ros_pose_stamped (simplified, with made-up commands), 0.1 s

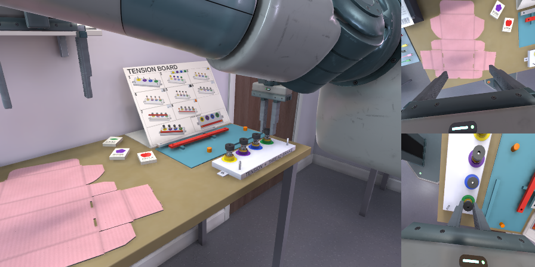R 458 -184 62, 0 0 -100, 99 14 0, 28. L 471 473 271, 0 0 -100, 0 -100 0, 128. Base. Camera -106 539 380, 75 -56 -35, -60 -80 0
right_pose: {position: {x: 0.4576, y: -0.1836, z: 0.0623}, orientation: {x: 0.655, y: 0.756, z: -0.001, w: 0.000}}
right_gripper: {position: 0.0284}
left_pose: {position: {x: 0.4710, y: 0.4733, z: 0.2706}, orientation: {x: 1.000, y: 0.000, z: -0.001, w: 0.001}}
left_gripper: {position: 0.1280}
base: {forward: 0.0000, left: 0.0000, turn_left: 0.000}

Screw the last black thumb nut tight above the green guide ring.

right_pose: {position: {x: 0.4571, y: -0.1836, z: 0.0628}, orientation: {x: 0.654, y: 0.756, z: -0.001, w: 0.000}}
right_gripper: {position: 0.0434}
left_pose: {position: {x: 0.4708, y: 0.4731, z: 0.2708}, orientation: {x: 1.000, y: 0.000, z: 0.000, w: 0.000}}
base: {forward: 0.0000, left: 0.0001, turn_left: 0.000}
